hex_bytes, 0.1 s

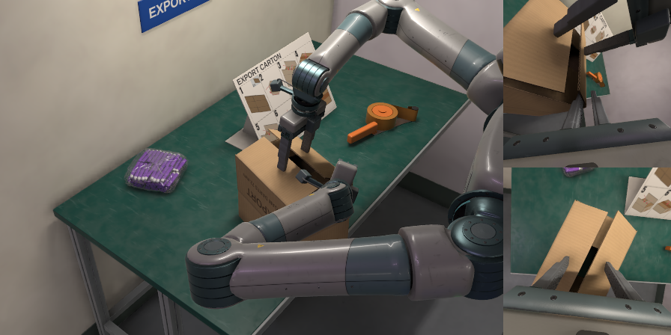R 113 938 1161, -9 99 12, 67 -3 74, 88. L 228 941 1087, 20 46 87, 32 -87 38, 19. Base. Camera 1204, 0 64 77, 100 0 0

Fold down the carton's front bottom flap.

7E27A963E7937A484D4C18727848BD80383E80CE03800800800
